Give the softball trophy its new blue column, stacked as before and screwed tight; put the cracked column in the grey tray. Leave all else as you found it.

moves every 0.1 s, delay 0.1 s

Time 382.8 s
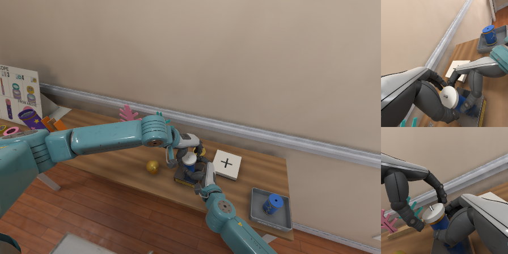C545 R500639337426537557561500579035t516523624i522572625m504572625e563612234 L499628338500600500421500439062t515492624i521415626m504415626e409576305

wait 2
L500490500t500502500i500498500m500499500
Rt502536486 L498480500
L487476502
L475479503
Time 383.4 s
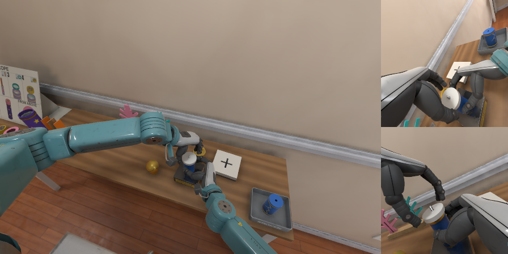C545 R500639337426537557561500579035t516523624i522572625m504572625e563612234 L499624338500600500421500439063t515492624i521414626m504414626e409574306

L462490505500499500500
L454503505500498500500
L451515505
L453521506500499500500
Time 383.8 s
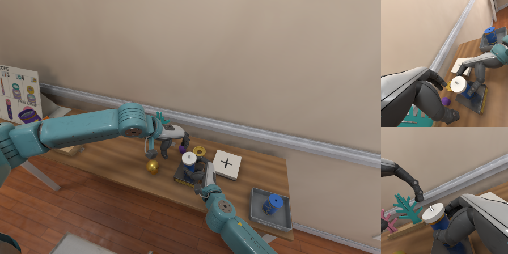C545 R500639337426537557561500579035t516523624i522572625m504572625e563612234 L484620340500600500422500438064t515493624i521413626m504414626e396567301

L456526505499498500500
L460528505
L471526503
L483521502
